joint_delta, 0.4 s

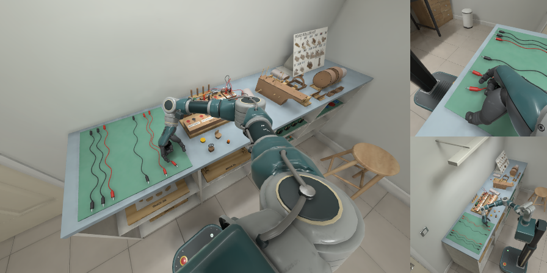R joints 67 41 -83 75 118 -85 -50, 460 -126 844, -54 -10 -84, -2 99 -10, 48, tips 15 3 124, 15 90 124, 6 43 74, -10 40 66, -21 40 59. Torso joints 682. Base. Head -36 52. Camera 115 -48 1397, 50 -36 -79, -58 -81 0

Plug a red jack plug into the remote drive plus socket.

R488470527442536487451499t500500500i500500500m500500500r500500500l500500500 B500500500 E500500
